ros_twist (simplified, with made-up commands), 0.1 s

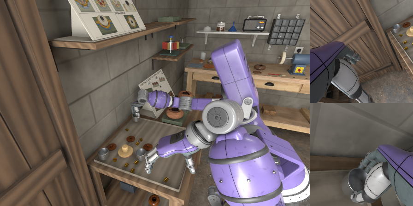R 713 -307 912, 0 0 -100, 68 -73 0, 51, tips 15 14 124, 24 81 125, 6 80 125, -10 42 57. L 370 350 1202, 0 0 -100, -100 0 0, 96, tips 15 12 123, 21 -106 124, 4 -106 125, -13 -107 122. Base. Camera 336 680 1592, 20 -85 -49, -98 -22 -2

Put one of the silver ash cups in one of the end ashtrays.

right_twist: {linear: {x: -0.225, y: 0.015, z: 0.062}, angular: {x: 0.00, y: 0.00, z: 0.00}}
right_gripper: {position: 0.037}
right_thumb: {thumb_x: 0.000, thumb_y: 0.000, thumb_z: 0.000}
right_index: {index_x: 0.000, index_y: 0.000, index_z: 0.000}
right_middle: {middle_x: 0.000, middle_y: 0.000, middle_z: 0.000}
right_ring: {ring_x: 0.000, ring_y: 0.000, ring_z: 0.000}
left_twist: {linear: {x: 0.000, y: 0.000, z: 0.000}, angular: {x: 0.00, y: 0.00, z: 0.00}}
left_gripper: {position: 0.096}
left_thumb: {thumb_x: 0.000, thumb_y: 0.000, thumb_z: 0.000}
left_index: {index_x: 0.000, index_y: 0.000, index_z: 0.000}
left_middle: {middle_x: 0.000, middle_y: 0.000, middle_z: 0.000}
left_ring: {ring_x: 0.000, ring_y: 0.000, ring_z: 0.000}
cmd_vel: {linear: {x: 0.000, y: 0.000}, angular: {z: 0.00}}
